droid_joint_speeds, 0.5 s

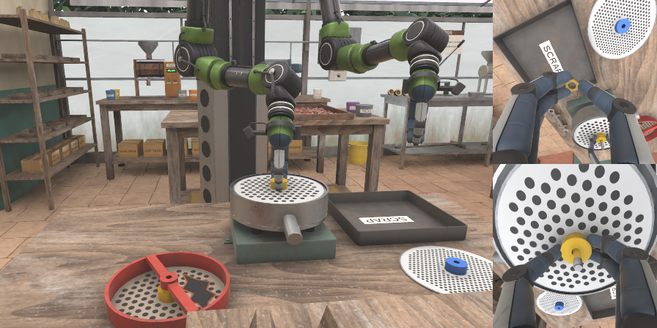R joints -7 -15 102 -32 -64 -121, 406 -230 932, -2 1 -100, -73 68 3, 29, tips 0 -23 144, 12 24 146, -12 23 146. L joints -15 15 86 27 -71 136, 579 39 1032, -1 0 -100, 55 -84 0, 7, tips 0 12 145, 12 -13 146, -12 -12 146. Torso joints 843. Base. Camera 1016 -774 1189, -78 57 -26, 59 81 0

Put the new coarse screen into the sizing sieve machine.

[0.00, 0.00, 0.02, 0.00, -0.02, -0.01, 0.73, 0.000, -0.047, 0.016, 0.000, 0.041, 0.013, 0.000, 0.043, 0.012, 0.00, 0.00, 0.00, 0.00, 0.00, 0.00, 1.00, 0.000, 0.000, 0.000, 0.000, 0.000, 0.000, 0.000, 0.000, 0.000, 0.000, 0.000, 0.000, 0.000]
